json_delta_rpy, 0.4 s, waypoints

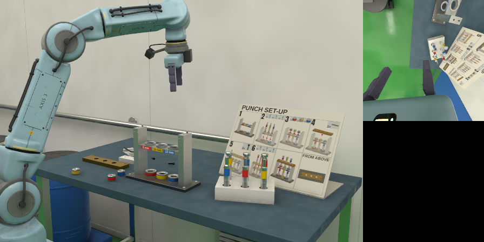R 513 -186 393, 13 2 -99, 91 40 13, 72. Base. Camera -463 -901 497, 80 58 -18, 59 -81 0

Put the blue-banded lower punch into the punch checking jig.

{"arm": {"position": {"x": 50.4, "y": -39.8, "z": -79.6}, "rotation": {"roll": 7.8, "pitch": -0.7, "yaw": -39.3}}, "base": {"forward": -0.2, "left": 0.0, "turn_left": 0.0}}
